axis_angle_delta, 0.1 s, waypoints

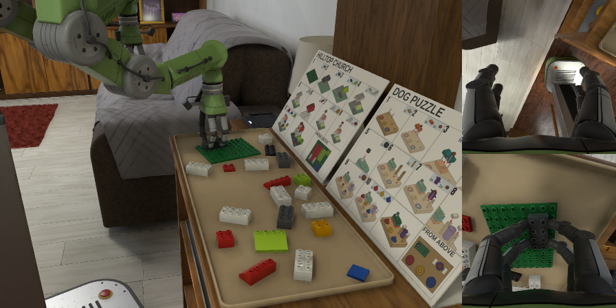R 486 -37 33, 0 -1 -100, 16 99 -1, 27, tips 19 -22 146, 18 21 146, -18 21 146, -18 -22 146. L 392 321 190, 0 0 -100, 0 -100 0, 126, tips 18 74 147, 18 -74 147, -18 -74 147, -18 74 147. Base. Camera -147 -1058 523, 52 75 -41, 83 -56 0

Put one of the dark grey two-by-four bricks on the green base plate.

right position: 0.0 0.0 -0.1; rotation: 0.84 -0.54 -0.04 0.5; gripper: 3.8; thumb: 0.0 -0.5 0.0; index: 0.0 0.6 0.0; middle: 0.0 0.6 0.0; ring: 0.0 -0.5 0.0
left position: 0.1 0.0 -0.1
base: 0.0 0.0 0.0
